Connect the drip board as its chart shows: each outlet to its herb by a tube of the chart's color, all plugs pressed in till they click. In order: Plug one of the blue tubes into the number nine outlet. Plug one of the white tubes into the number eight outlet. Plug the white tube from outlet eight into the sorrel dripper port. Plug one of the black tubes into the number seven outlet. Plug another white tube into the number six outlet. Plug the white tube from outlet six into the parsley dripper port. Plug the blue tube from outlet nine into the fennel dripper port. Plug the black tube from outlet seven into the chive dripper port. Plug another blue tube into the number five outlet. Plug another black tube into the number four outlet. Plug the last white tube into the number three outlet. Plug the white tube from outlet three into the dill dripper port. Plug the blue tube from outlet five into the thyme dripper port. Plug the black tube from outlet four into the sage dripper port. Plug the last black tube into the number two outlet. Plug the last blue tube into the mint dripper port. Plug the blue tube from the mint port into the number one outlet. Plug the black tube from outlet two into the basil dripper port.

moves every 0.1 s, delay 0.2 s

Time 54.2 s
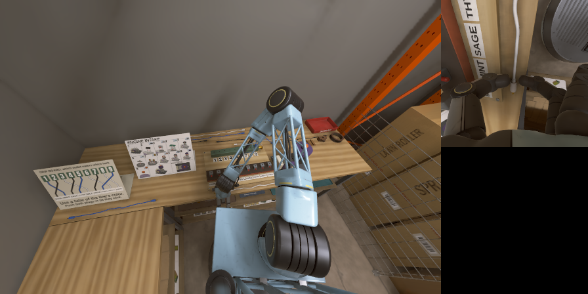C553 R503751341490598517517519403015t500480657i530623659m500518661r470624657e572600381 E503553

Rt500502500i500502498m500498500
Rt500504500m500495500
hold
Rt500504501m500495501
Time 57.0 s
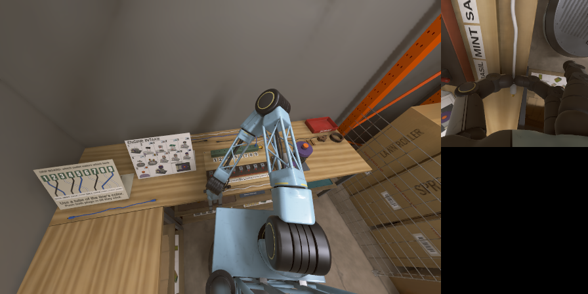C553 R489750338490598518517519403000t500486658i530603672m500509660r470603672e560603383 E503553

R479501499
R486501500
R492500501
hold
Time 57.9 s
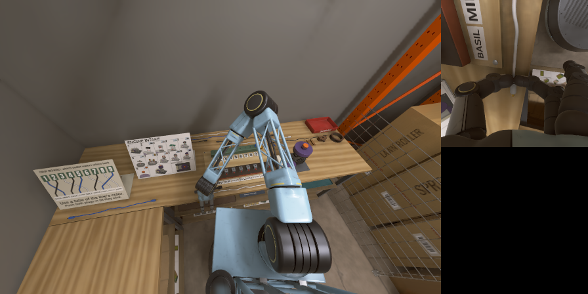C553 R477750338490598518517519403000t500486658i530603672m500509660r470603672e548605383 E503553

Rt500490500i500516489m500513500r500516489
Ri500513491r500513490
Ri500508494r500509493
Ri500505496r500505496
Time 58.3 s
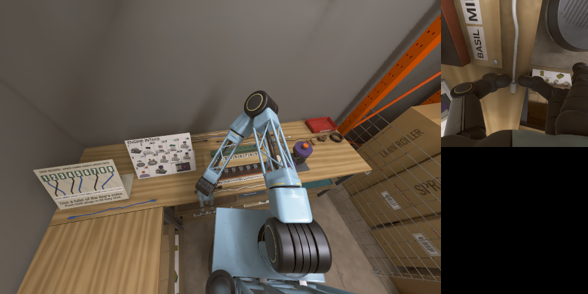C553 R477750337490598518517519403016t500479658i530618662m500518660r470618662e548605383 E503553

hold
hold
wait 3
R500500500498500502500
R499500501493499506500
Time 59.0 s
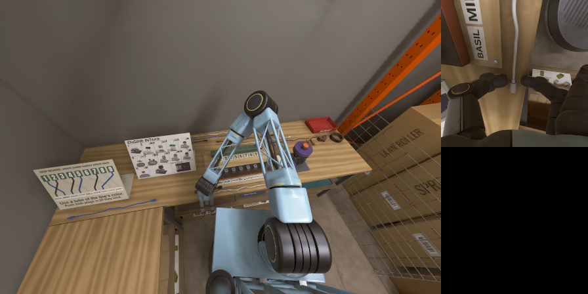C553 R477750337490598518517519403023t500476658i530625657m500522660r470625657e548605383 E503553

R499500501488498510500
R499500501484498513500
R498500501483498513500
R497500502486498512500
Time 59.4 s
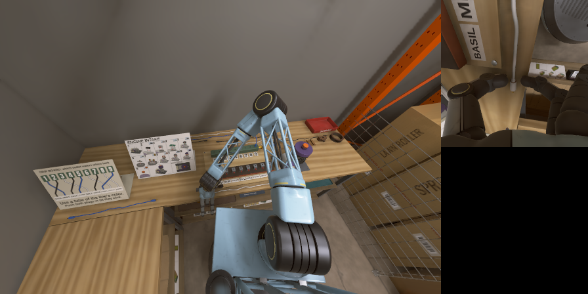C553 R476750337480598505517509402023t500476658i530625657m500522660r470625657e557605383 E503553

R496501501490498509500
R498503501
R499504501
R500505500
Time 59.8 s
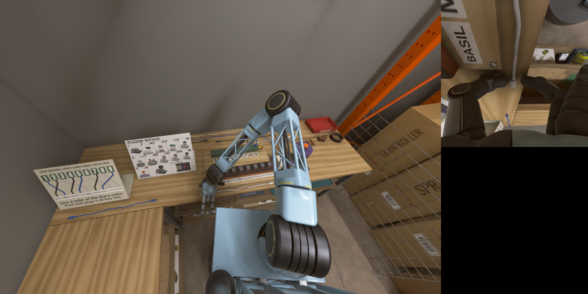C553 R474751337467593487520494402023t500476657i530625657m500522660r470625657e571604382 E503553

R500506500t500499502
hold
Rt500498504
hold
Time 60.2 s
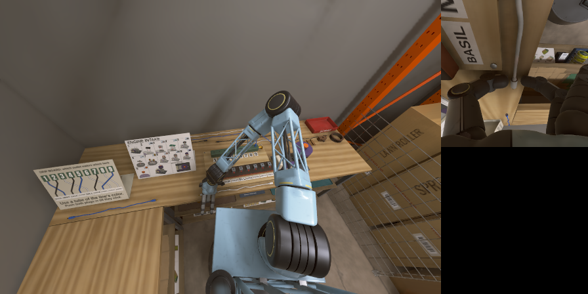C553 R474751338466593488520494402022t500477655i530625657m500522660r470625657e571605383 E503553

Rm500500501
R500504499t500497505
R500501499t500496505
R499499500
R498500500t500496504
R498503500t500502501m500497500
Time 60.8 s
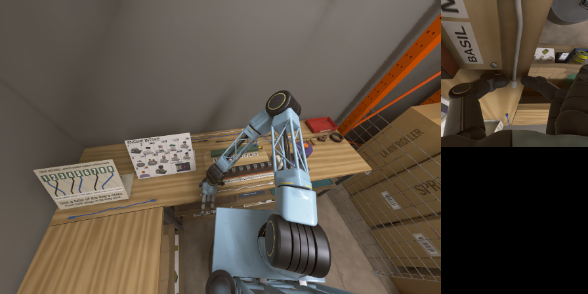C553 R474750337466593488520494402022t500477658i530625657m500522660r470625657e572604382 E503553

R499506500t500505500m500494500
R499507499t500505500
Rm500494499
R500506497t500502501m500494500
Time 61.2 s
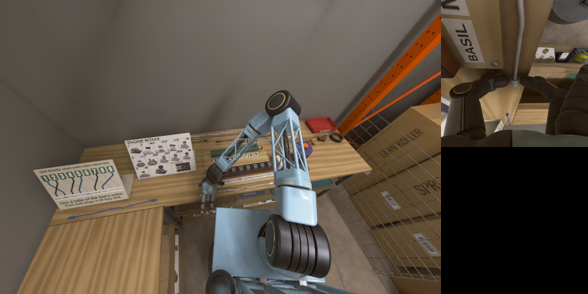C553 R474751338466593488520494402017t500479657i530625657m500519661r470625657e571604382 E503553

Rt500502501m500495500
Rm500499500
Rt500501499i500498501m500493496r500498502
Rt500507496i500495504m500484490r500494505
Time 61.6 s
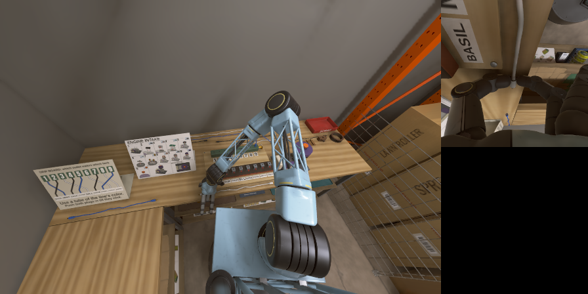C553 R474751338466593488520494402009t500481656i530625657m500513660r470625657e571605383 E503553

Rt500512493i500493506m500476484r500493506
Rt500513494i500492506m500478486r500492506
Rt500514494i500492506m500477486r500492506
R500503499i500492506r500492506
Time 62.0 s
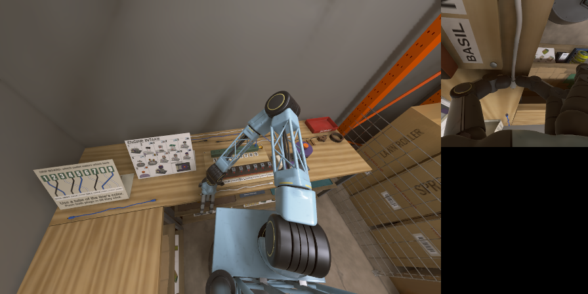C553 R474751338466593488520494402007t500481655i530620661m500512659r470619662e571605383 E503553

R500500499i500492505m500477485r500492505
R500496500i500492505r500492505
R500491500i500492505m500478485r500492505
R500485500t500510495i500492505m500482489r500492505e498480497
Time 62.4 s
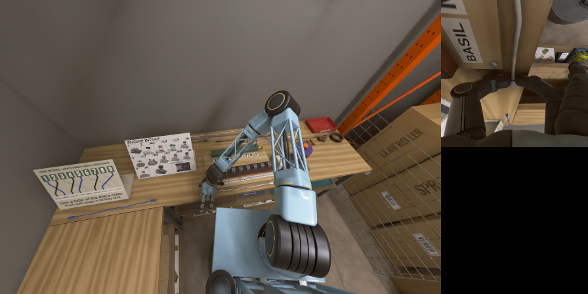C553 R474751337466593487520494402006t500482656i530609669m500511660r470609669e571604382 E503553

R500480500t500507497i500492505m500487492r500492505e496474495
R500481500t500505498i500492504m500489494r500494503e495476494
R500489500i500496502r500497501e497486496
Rt500506497e499495499
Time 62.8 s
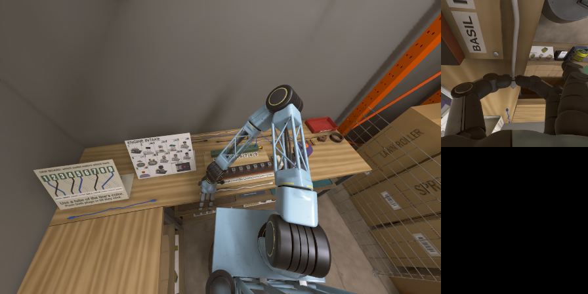C553 R474744337466593487520494402006t500482657i530600674m500511660r470600675e570597381 E503553

Rt500508497i500498500m500488494r500499500
Rr500498501
R500495500
R500484500
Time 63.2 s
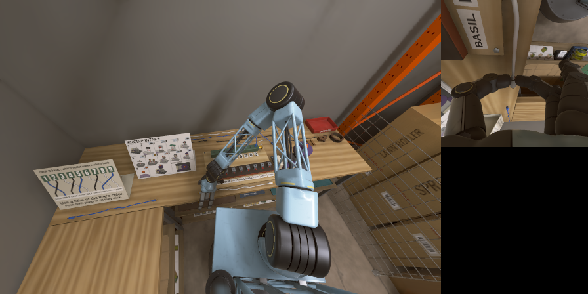C553 R474742337466593487520493402006t500482657i530595676m500511660r470597676e569593380 E503553

R501472500
R501462500e498455483
R501457500m500487492r500499500e512460482
R501454500499500500500t500509495m500484491e523467482
